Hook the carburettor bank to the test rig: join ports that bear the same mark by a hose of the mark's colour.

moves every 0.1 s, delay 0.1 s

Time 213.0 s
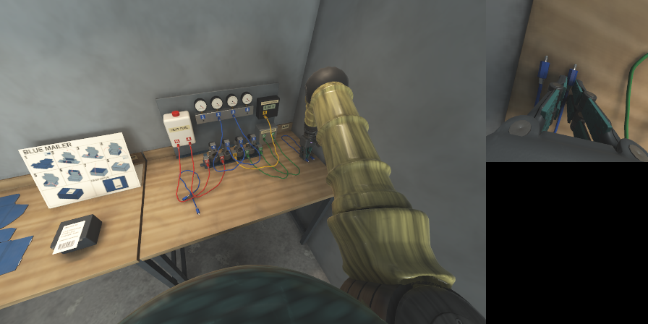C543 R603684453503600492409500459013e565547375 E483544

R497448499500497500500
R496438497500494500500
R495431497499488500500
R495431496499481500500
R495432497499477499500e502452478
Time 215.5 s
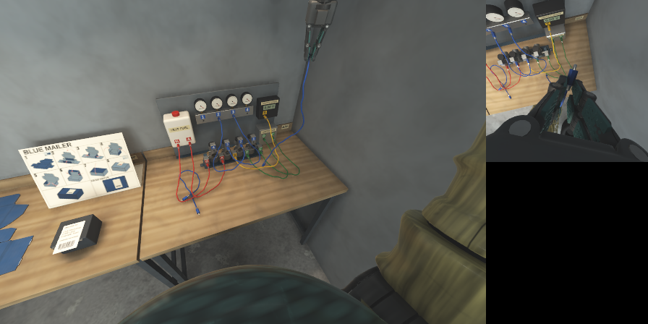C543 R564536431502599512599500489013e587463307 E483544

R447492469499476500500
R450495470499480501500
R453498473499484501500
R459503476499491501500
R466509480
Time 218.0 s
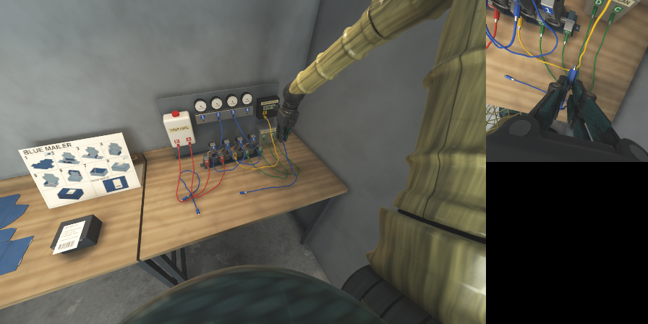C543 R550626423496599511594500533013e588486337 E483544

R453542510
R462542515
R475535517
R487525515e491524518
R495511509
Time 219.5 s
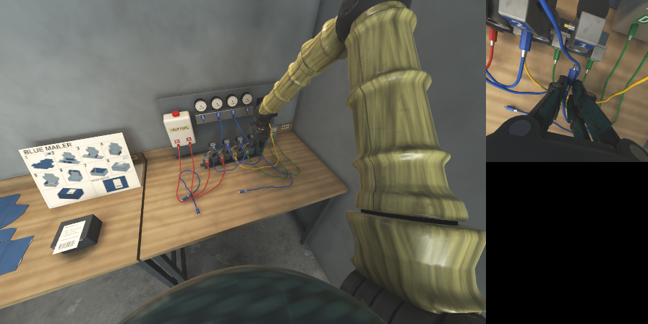C543 R525651435496599511594500534013e566505357 E483544

R496499510
R497499508
R497499506
R497499506
hold
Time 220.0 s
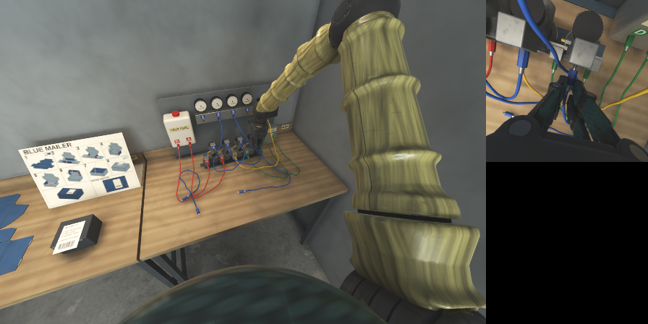C543 R523651440496599511594500533013e565508359 E483544

hold
R497498506
R496496509
R495496511
R495496513503500501500
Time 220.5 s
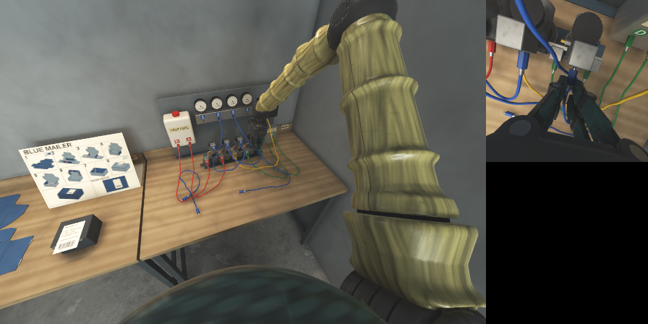C543 R523651441497600509594500533013e564509360 E483544

hold
hold
hold
hold
R495496512
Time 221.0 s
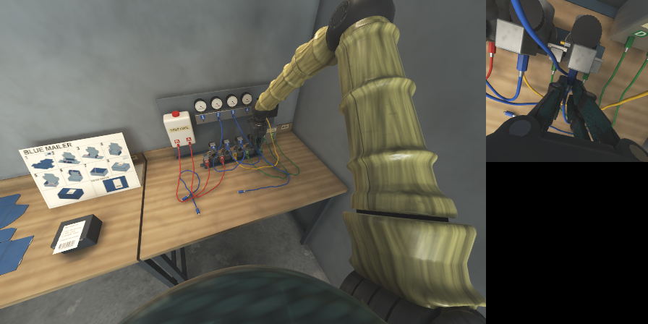C543 R523651441497600508594500533013e564510361 E483544

R495496513
hold
R495496511
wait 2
R497497505503500501500
R499498500502500501500
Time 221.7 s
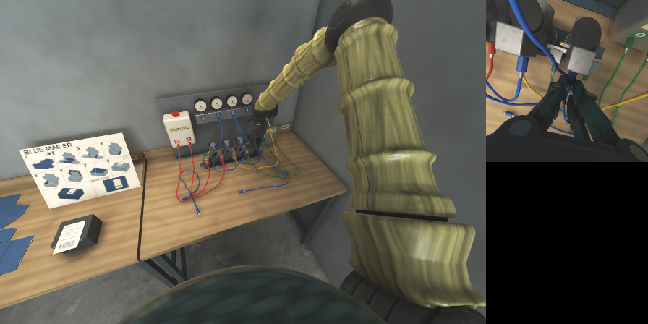C543 R522651442497600508594500533013e564510361 E483544

R500499499
hold
R499498499501500500500
hold
R499498499501500500513
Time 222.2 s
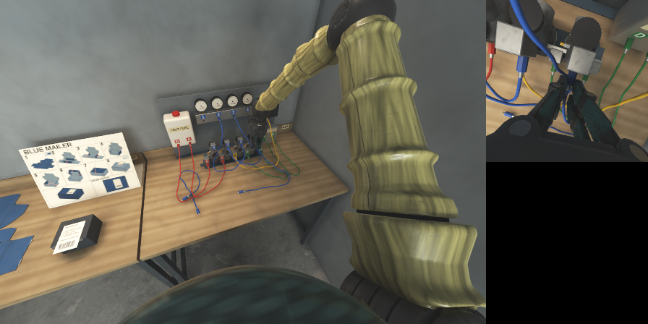C543 R523651441497600509594500533013e564509360 E483544

R499499500
R499499500
hold
hold
hold
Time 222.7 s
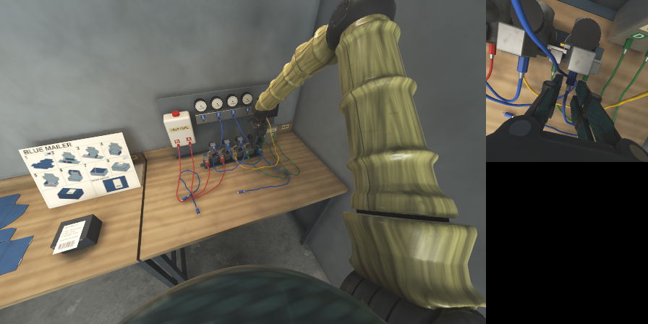C543 R523651441497599510594500533026e564509360 E483544

hold
R500485497500500500528
R502471493
R506467482
R507473470500498500500e515471478
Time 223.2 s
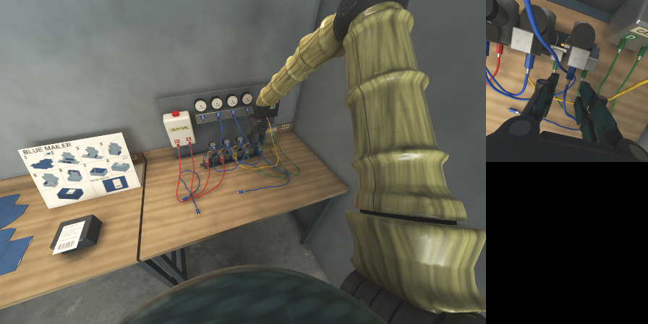C544 R523643439497599510594500534051e565504357 E483544

R501487458500490500500e517476480
R493501449500480500500
R483511445499469499500
R476515444499461499500
R473519445499458499500
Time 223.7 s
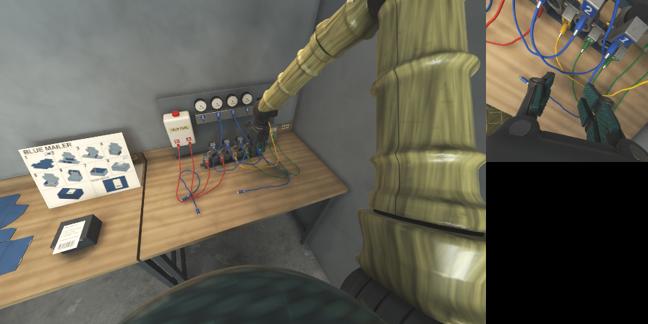C543 R520641414494599509576499565054e572493347 E483544

R474523448499457499500
R476530454499458500500e504518514
R479537462499462500500e499525519
R486545471499467500500e491531523
R490549481500474500500e486533524
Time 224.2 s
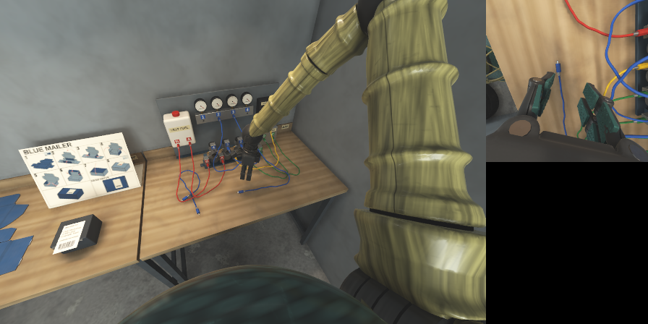C543 R508657389491600502509499600054e572499352 E483544

R494543489500484500500e484529521
R497533495500493500500
R499518498
hold
hold
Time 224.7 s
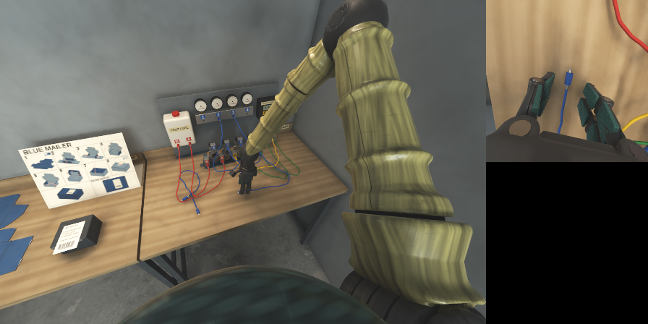C543 R506675384491600500488499599054e564512361 E483544

hold
hold
hold
hold
R500500500
hold
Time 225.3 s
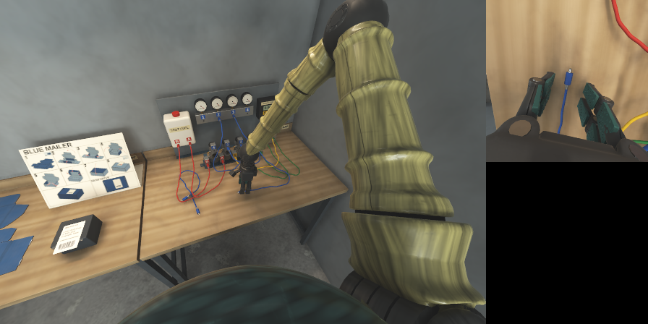C543 R506675384491600500488499599054e564512361 E483544

hold
hold
R501503501499496500474
R503506502499492500500
R505508503499491500500
R504509503500492500500
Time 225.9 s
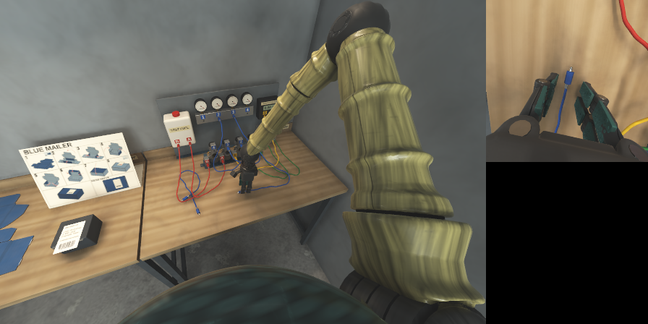C543 R507677385491600498481500598030e567515363 E483544

R501512501
R500514500
R499512500
R500509500500500500500
R500505499
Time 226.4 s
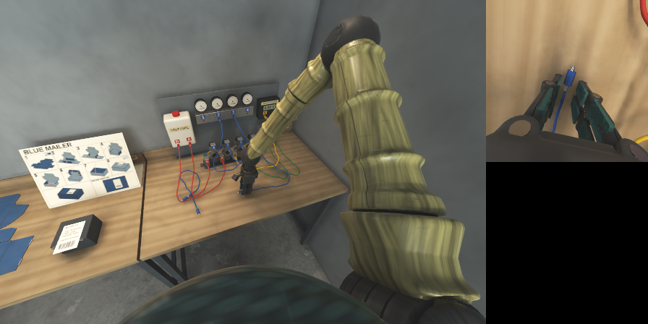C543 R507683386491600498475500597028e566520365 E483544

hold
hold
R500502499500500500490
R500502499500500500490
R500502500500500501476
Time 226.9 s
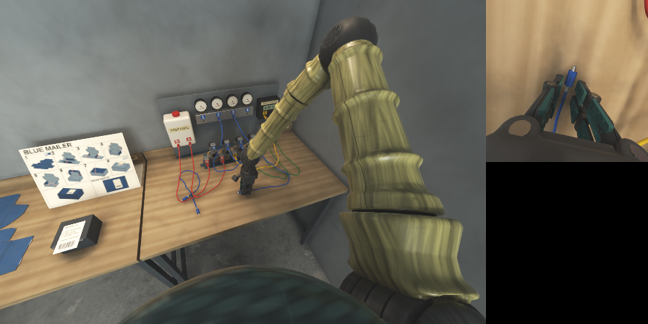C543 R507684386492600498475500597017e565520366 E483544

hold
hold
hold
hold
hold
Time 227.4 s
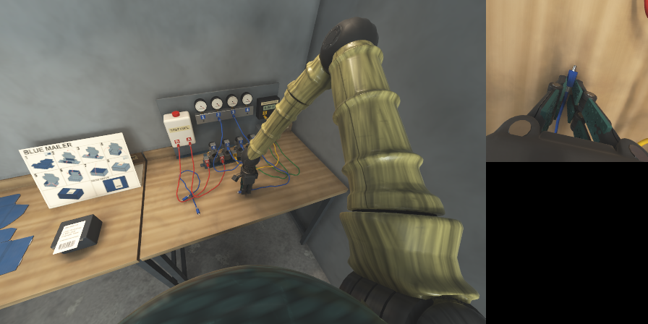C543 R507684386491600498475500597013e566521366 E483544

R499487500
R499472500500501500500e517483490
R498454501500507500500
R495444502500514500500
R488439505499518500500
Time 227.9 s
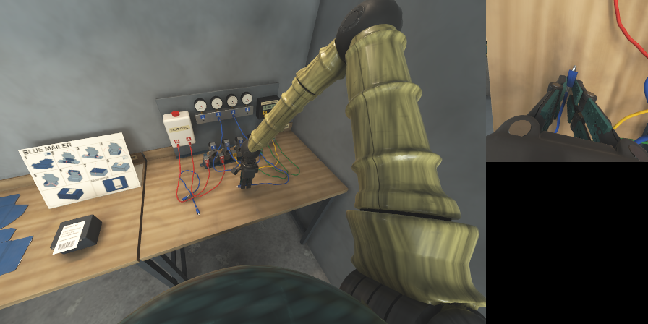C543 R507669386491600499483499598013e571513361 E483544

R482440509499521500500e506464475
R478442512500525501500e497467476
R474444514500527501500
R470445516500528501500
R467448517500529500500
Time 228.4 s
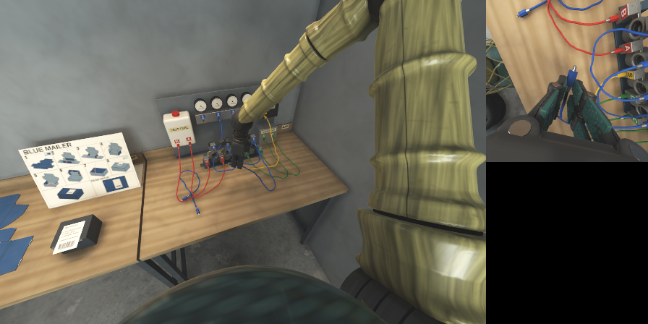C543 R495637392490599503527500596013e571493348 E483544

R467454521500528500500
R467459526500527501500e469485487
R467467532501526501500e467493493
R467476537501525500500
R466486544501524500500
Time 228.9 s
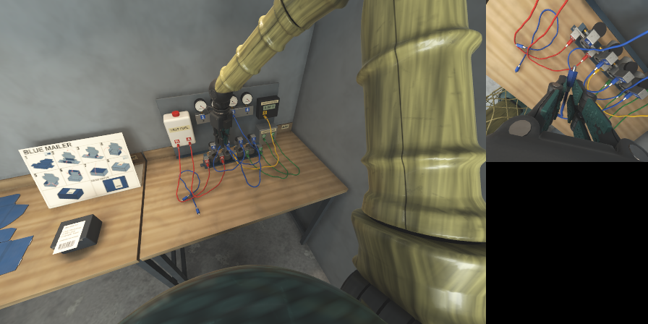C543 R478615406492599508572500569013e554482339 E483544

R466494549501523501500
R468503552501521501500
R470509554502518500500e460534521
R473516551502512500500
R477522546501506500500
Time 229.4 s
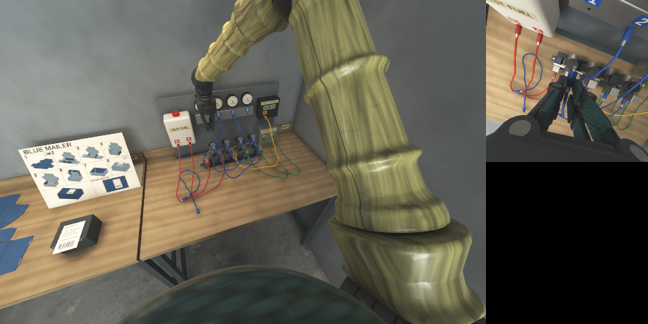C543 R460614433496599510593500537013e531494346 E483544

R485525535
R492523522502501501500
R497514510502500501500
R500504502
R501500500
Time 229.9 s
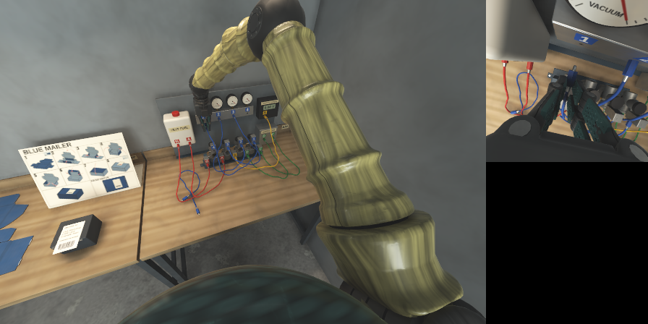C543 R453625447495599511594501533013e521511355 E483544

hold
hold
hold
hold
R501500499
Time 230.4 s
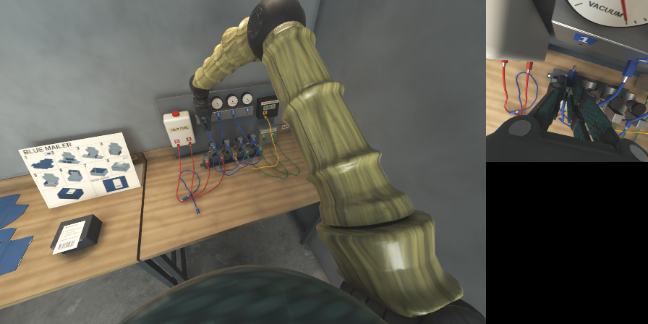C543 R454625447495599512594500533013e521511356 E483544

hold
hold
hold
hold
hold
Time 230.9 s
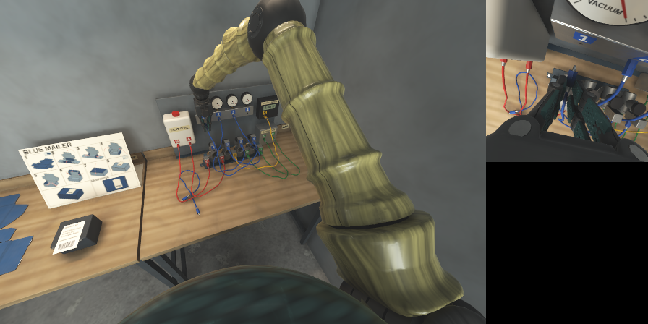C543 R454625447495599512594500533013e522511356 E483544

hold
R496499506
R493499512500500499500
R492500514
R494500513
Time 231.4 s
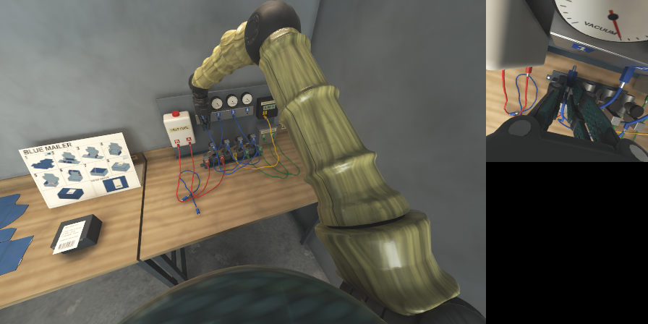C543 R452625450496599511594500533013e520514357 E483544

R496499510
R497499508
R497499507
R498500505
R499500504
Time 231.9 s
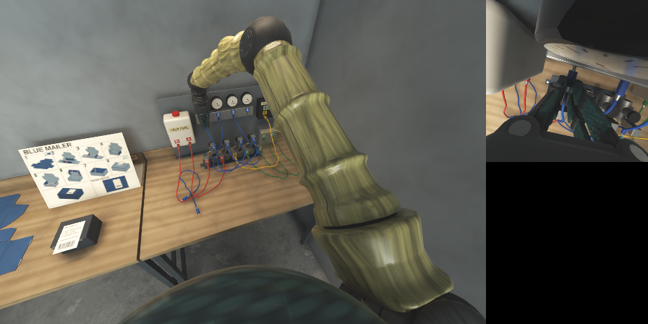C543 R450625455497599511594500533013e517520359 E483544

hold
R499499502
hold
R499499503
R498498505
R497496508
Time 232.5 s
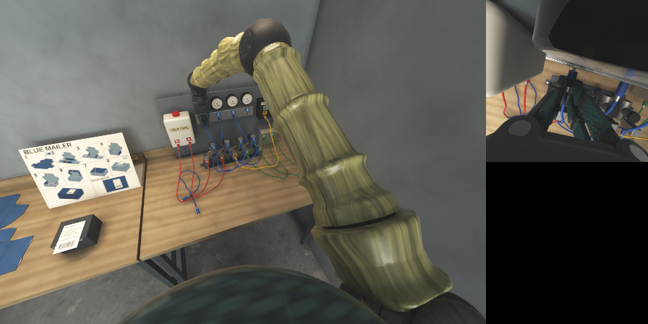C543 R450625456497599511594500533013e517521359 E483544

R496496511
R496496512
hold
hold
R497496508
R497497507
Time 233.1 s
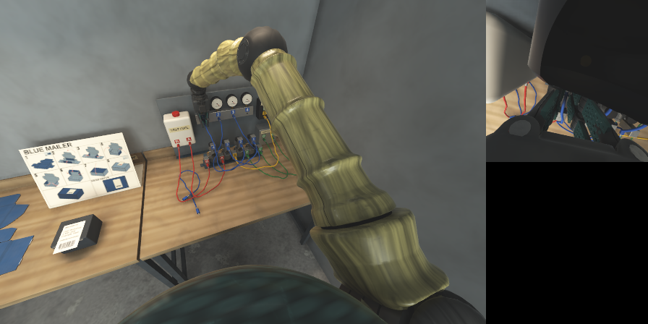C543 R449625457497600509594499533013e515524361 E483544

R499498503502500501500
R501499499501500500500
R501499498
R500499498500500500500
hold
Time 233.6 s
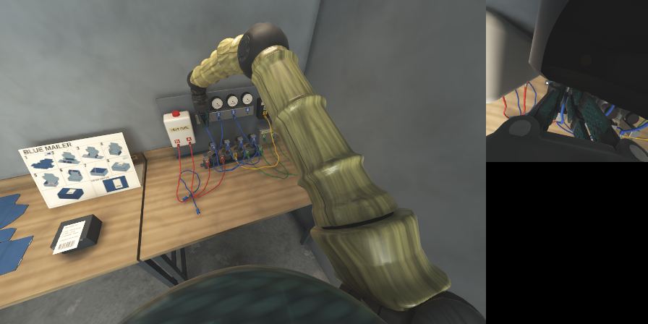C543 R450625457497599510594499533013e516522360 E483544

hold
R500499499500500500513
R500499500
hold
hold
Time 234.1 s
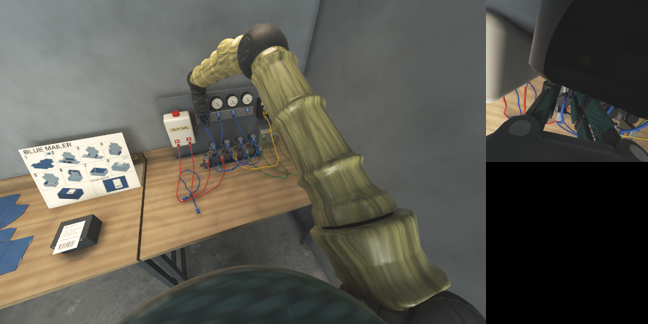C543 R450624457497599510594499533027e516523360 E483544

hold
hold
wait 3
R500485497501500500528
R501471494
R504468486
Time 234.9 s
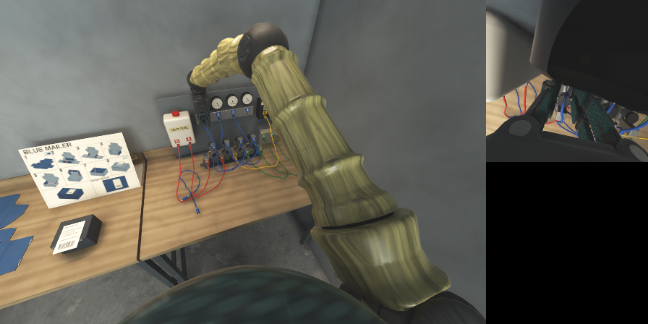C544 R450623456497599510594499533026e516521359 E483544

R508478476499498500500e515470488
R513488463499490500500e526463486
R518496451499480500500e535459484
R521498442500468500500e543462485
R519499438500459499500e549470488
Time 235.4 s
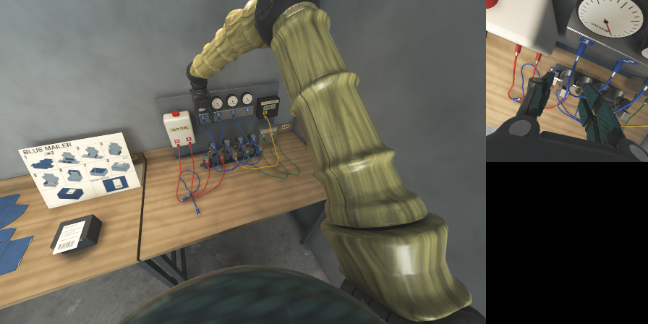C544 R456613440496599510588499547054e527502351 E483544

R516503441499456499500
R512508446498455499500
R506513450498454499500
R501516452499454499500
R496520455499455499500e524516513
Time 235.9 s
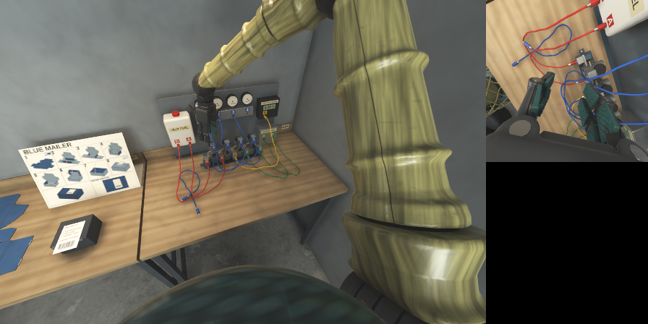C543 R463615410491599504526498597054e550492348 E483544

R492523459498455499500
R489526463498455499500
R486528465499455500500
R485529464499455500500
R485529463500455500500e492528518
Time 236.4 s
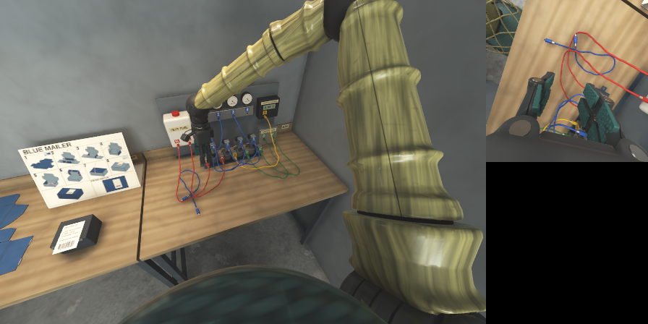C544 R459628387492600496443499582054e557503356 E483544

R484531464500456500500e488529517
R484535465500456500500e482530516
R485542467500456500500e477532515
R486547469500456499500e474535515
R489554475500459499500
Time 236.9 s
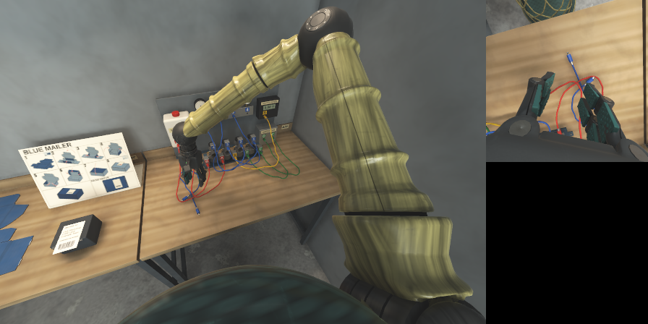C543 R451647368499600492401500511054e548518365 E483544

R492557482500466500500
R496549489500478501500
R498536494500490501500e489526507
R500518498e495515504
R500505500500500500500
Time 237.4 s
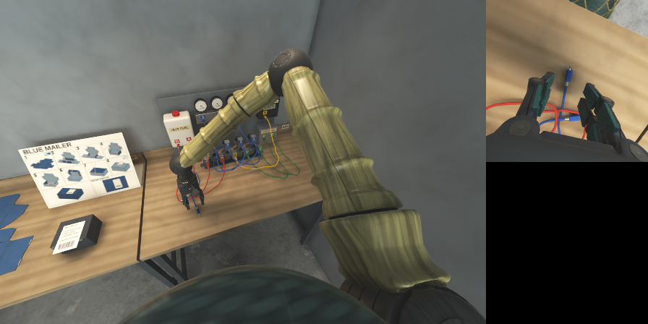C543 R447674359504600492409500459054e536537370 E483544

hold
hold
hold
hold
R500503501500499500474
R499506503500497500500
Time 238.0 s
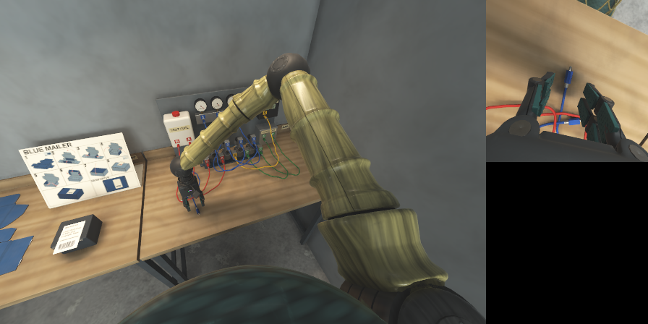C543 R447675359504600492409500459054e535538371 E483544

R499508503500496500500
R499508503500496500500
R500511502
R500514500
R499513499
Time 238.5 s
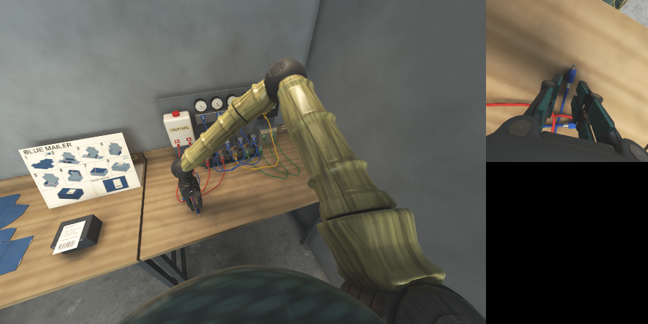C543 R446680361504600492411500454028e534542372 E483544

R499509500
R500505500
hold
hold
R500502499500500500472
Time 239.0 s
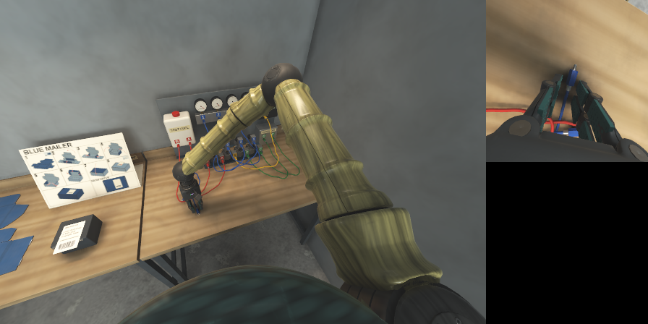C543 R446684361504600493411500454028e532544372 E483544

hold
R501501500499500499500
R501501500
hold
hold
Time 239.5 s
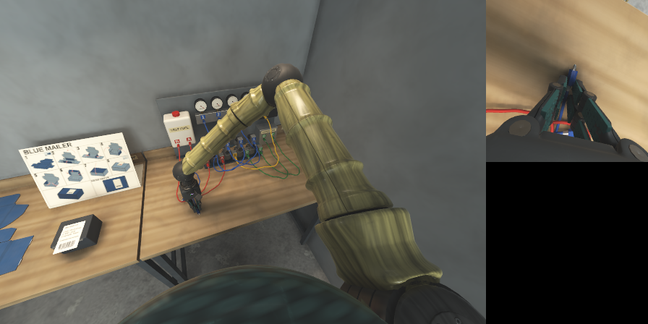C543 R446684361504600492411500454013e532545372 E483544

R502488497e505493499
R504476493e510483497
R510471482e512475495
R516472470e513472494
R520476464e512472493
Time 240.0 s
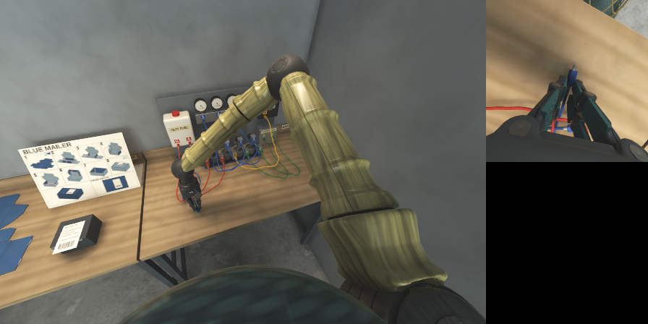C543 R449675357504600492411500454013e536538371 E483544

R522482461e509475492
R523485460e508478492
R523485461e508479492
R524482462e509476491
R524479464e512476491
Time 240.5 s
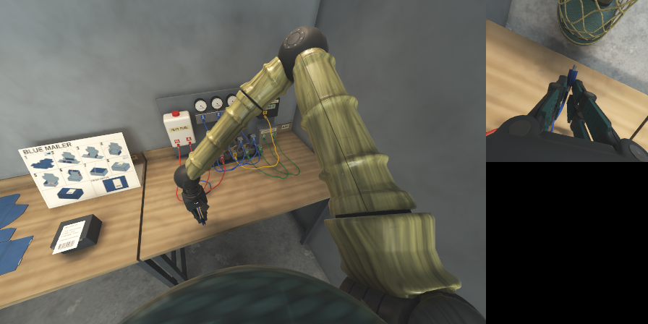C543 R461665336504600493411500454013e541523366 E483544

R525474469e518476490
R526469475e525474488
R525464483e533473487
R524460491500501500500e540474486
R522458498500502500500e546476485
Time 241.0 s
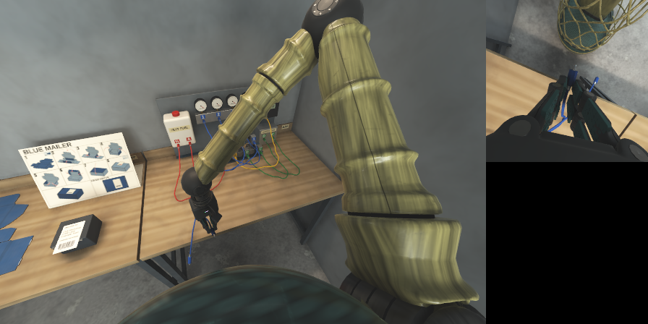C543 R475650321504600493411500454013e552509360 E483544

R521457504499502499500e548479483
R520456507499502499500e549482481
R519456507e549485480
R519456507500502500500e548487479
R519456507500503500500e547489478
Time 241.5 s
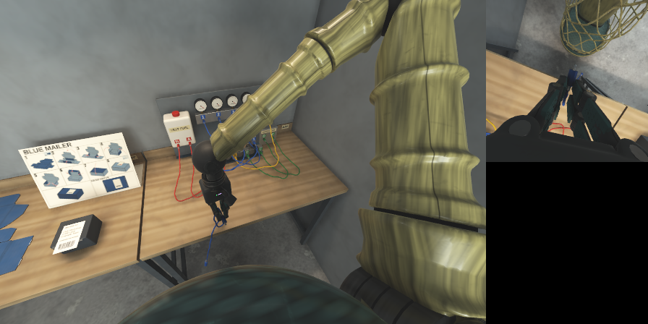C543 R487626322503600492410500456013e579497350 E483544

R518455508500503499500e545491477
R518455509500502499500
R516455511499502499500
R514455513499503500500
R511455515500503500500
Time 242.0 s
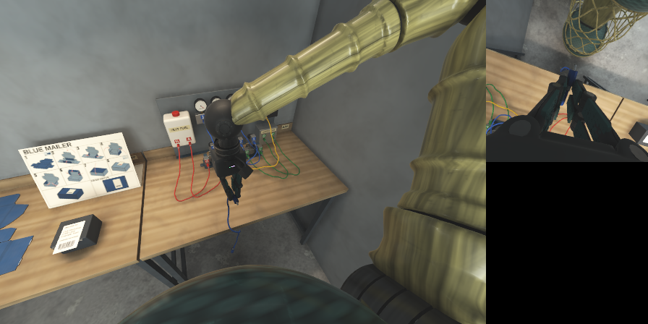C543 R497602327503600492408500461013e604493337 E483544

R509455517500503499500
R506456520500503499500e517498487
R503457522500502499500
R501458524500502500500
R499458525500503500500
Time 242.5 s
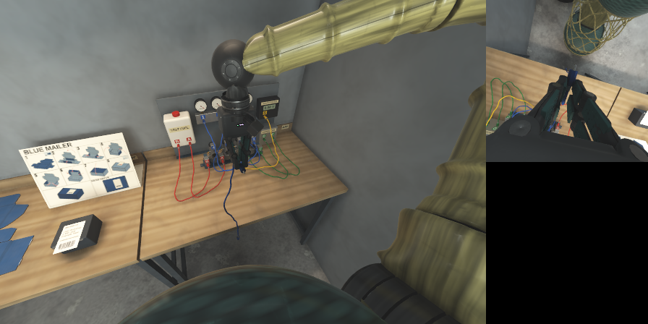C543 R502578336503600492406500466013e616492328 E483544

R498458525500503499500
R497459525500503499500
R497460525
R498460525501502500500e495495498
R499459525501503500500
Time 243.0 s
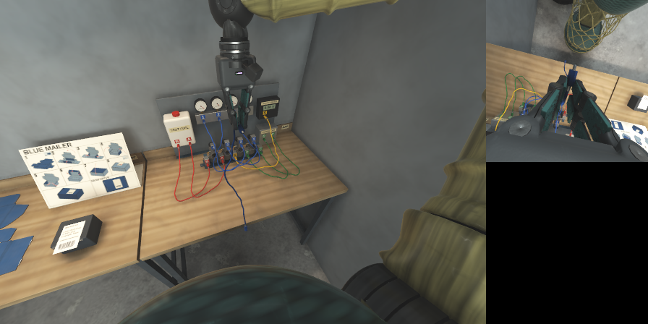C543 R501555350503600491405500470013e615488324 E483544

R499459526
R497460525500502500500
R497459525
R498459525501502499500
R498461524
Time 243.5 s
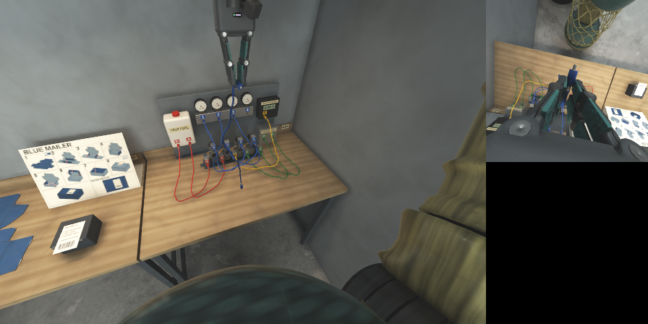C543 R500533364502600491403499474013e610484324 E483544

R498465521
R498472517
R499485509
R499496502
R500500500
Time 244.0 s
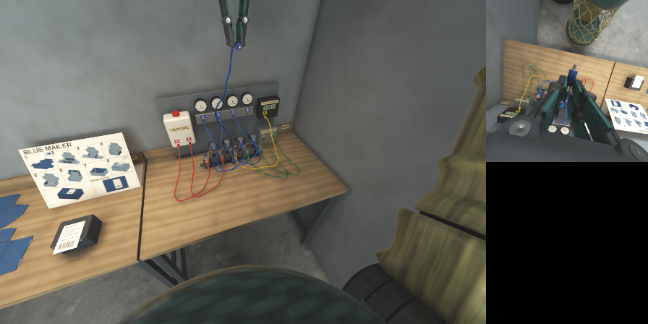C543 R499516374502600491403500475013e603480324 E483544

hold
hold
hold
R499500499
R498499499
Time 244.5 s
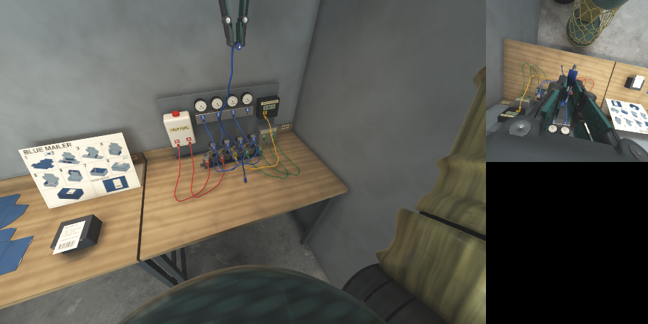C543 R499516375503600492403500475013e603480324 E483544

Re501503503
hold
hold
hold
hold
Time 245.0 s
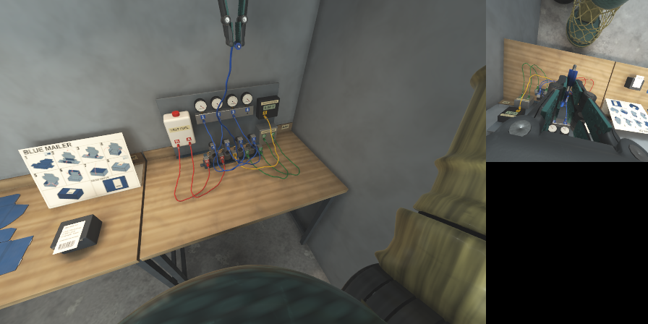C543 R499516374502600492403500475013e603480324 E483544

hold
hold
hold
hold
hold
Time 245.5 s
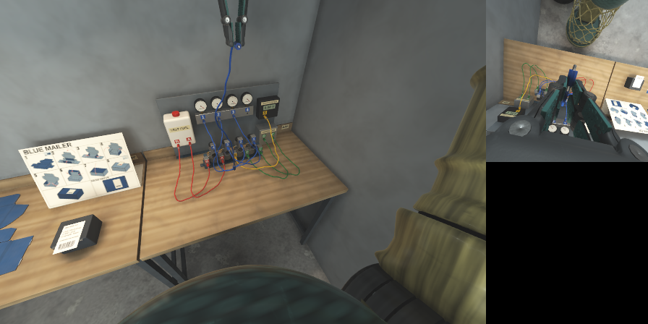C543 R499516374502600492403500475013e603481324 E483544

hold
hold
hold
hold
R503503505500517500500
